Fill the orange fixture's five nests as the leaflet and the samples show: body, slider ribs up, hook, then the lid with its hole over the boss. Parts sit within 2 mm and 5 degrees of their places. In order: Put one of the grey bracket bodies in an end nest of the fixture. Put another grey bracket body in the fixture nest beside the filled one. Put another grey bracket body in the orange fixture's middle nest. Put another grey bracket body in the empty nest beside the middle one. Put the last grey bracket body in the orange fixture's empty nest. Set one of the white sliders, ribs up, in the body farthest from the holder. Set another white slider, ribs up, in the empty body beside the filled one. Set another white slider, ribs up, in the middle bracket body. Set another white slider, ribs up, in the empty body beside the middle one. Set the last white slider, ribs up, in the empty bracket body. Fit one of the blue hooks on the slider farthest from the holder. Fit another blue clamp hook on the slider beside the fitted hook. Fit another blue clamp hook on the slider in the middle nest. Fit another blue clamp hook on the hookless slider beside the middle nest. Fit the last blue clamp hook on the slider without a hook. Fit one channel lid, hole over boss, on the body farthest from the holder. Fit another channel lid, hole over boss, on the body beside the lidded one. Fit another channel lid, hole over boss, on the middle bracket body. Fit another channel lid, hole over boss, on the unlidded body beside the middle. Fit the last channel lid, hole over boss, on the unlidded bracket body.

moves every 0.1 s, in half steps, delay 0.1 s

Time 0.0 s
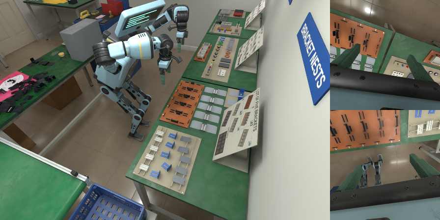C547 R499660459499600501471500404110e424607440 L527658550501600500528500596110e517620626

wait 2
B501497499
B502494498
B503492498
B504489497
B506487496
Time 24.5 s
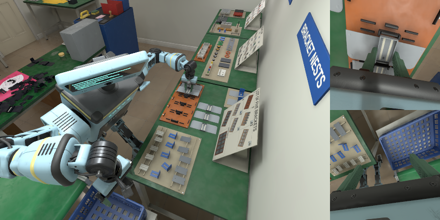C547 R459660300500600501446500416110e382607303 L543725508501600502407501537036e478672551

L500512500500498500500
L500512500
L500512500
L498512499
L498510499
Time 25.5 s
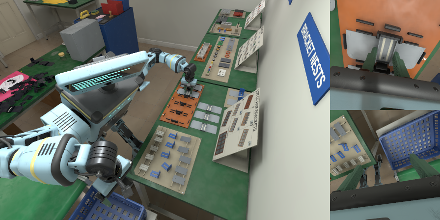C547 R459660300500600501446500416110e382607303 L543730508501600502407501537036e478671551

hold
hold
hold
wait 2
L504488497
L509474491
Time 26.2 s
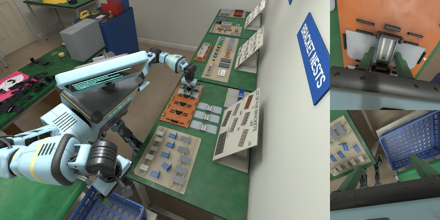C547 R459660300500600501446500416110e382607303 L543730508501600502407501537047e478671551

L524466472e534492489
L542466452500502500510e561482476
L558478436e580466466
L563490430e586460456
L565500426
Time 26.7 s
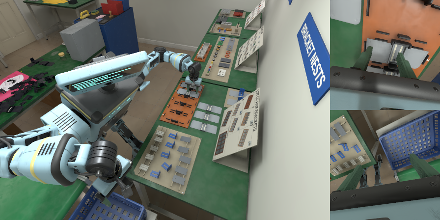C547 R459660300500600501446500416110e382607303 L551722498502600502407501537057e490667546

L564502428
L564506428500502500500
L566506429e574468431
L563508430e562472427
L558508436e552478430
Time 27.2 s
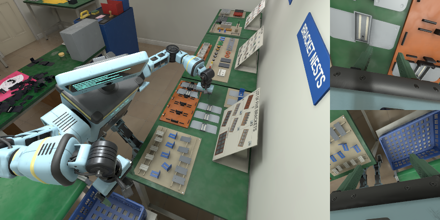C547 R459660300500600501446500416110e382607303 L569723478501600502408500538057e512657529

L541510454
L527508471498502499500
L512506491
L504502497
hold
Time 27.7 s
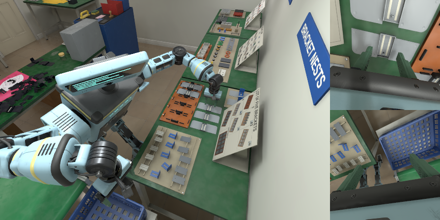C547 R459660300500600501446500416110e382607303 L579725467501600501408500539057e521655517

hold
L500514500
L500528500
L499530502
L500524500501500498500
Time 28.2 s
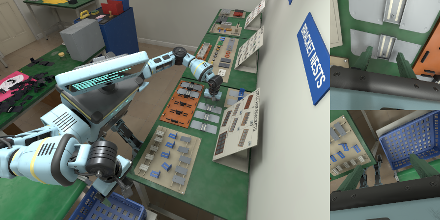C547 R459660300500600501446500416110e382607303 L579729467501600501408501539057e521656516

L500516500
L500508500
L500504500
hold
hold
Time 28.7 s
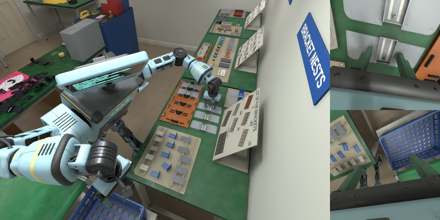C547 R459660300500600501446500416110e382607303 L579732467502600501408501539057e522657516

L500500500500500500474
hold
hold
hold
hold
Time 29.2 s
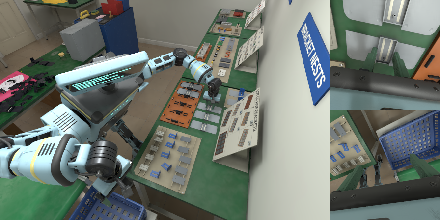C547 R459660300500600501446500416110e382607303 L579733467502600501408501539036e522657516

hold
L500482500500500500495
L494464503
L468448512
L438446526
L415462536
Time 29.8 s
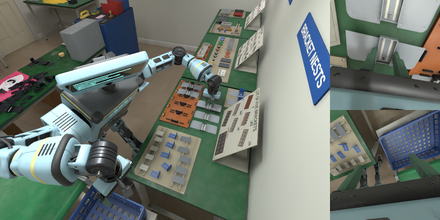C547 R459660300500600501446500416110e382607303 L574724469502600501408502539036e516656524

L400484541501498503500
L395496543
L395500543
L397502542500498500500
L404506539e419542549
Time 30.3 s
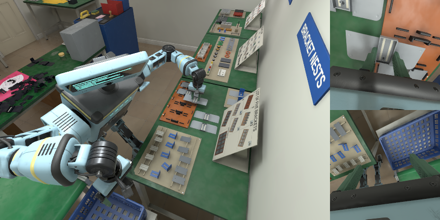C547 R459660300500600501446500416110e382607303 L548721480502600502408501538036e496663542

L427512529e434538537
L456516517
L481514510
hold
hold
